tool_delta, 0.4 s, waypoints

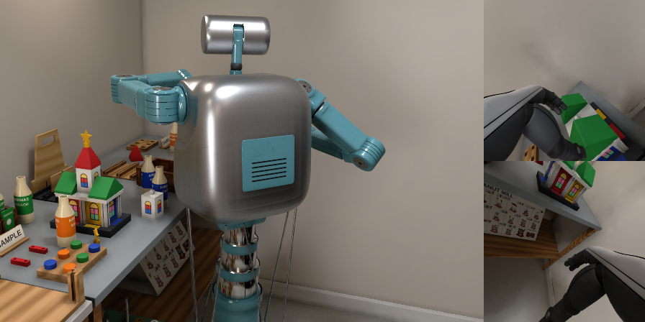R 203 664 1819, 4 100 -8, -49 9 87, 96, tips 15 -12 123, 21 106 124, 4 106 125. L -155 465 1949, 4 99 10, -29 11 -95, 73, tips 15 -3 124, 21 -91 125, 5 -91 125. Base. Camera 664, 1 31 95, 100 -4 0

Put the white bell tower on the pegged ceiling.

R500499500500500500500 L500501500500501498501t500500500i500500500m500500500 B467504562
